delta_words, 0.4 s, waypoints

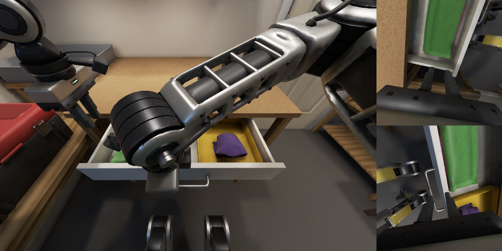R -40 302 134, 1 98 22, -1 -22 97, 28. L -258 234 242, 0 100 0, 1 0 -100, 25. Base. Head 0 47. Camera 424, 0 73 68, 100 0 0

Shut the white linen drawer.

R down 62 near 25 tipaway 7 L down 1 away 1 tipaway 0 B500500500
